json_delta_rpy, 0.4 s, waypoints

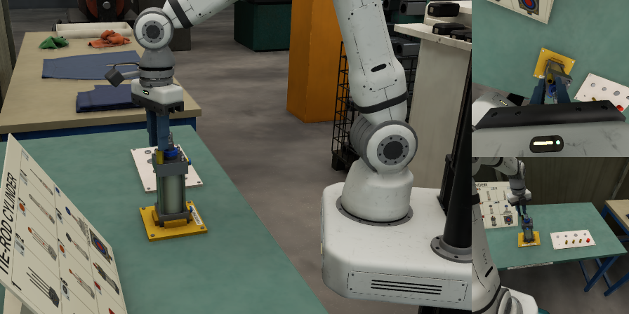R 512 107 200, 1 1 -100, 78 -63 0, 19. Base. Camera 229 1040 573, 12 -91 -39, -99 -14 1

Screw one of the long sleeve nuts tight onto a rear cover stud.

{"arm": {"position": {"x": -0.3, "y": 0.0, "z": 1.3}, "rotation": {"roll": -0.1, "pitch": -0.2, "yaw": 56.4}}}
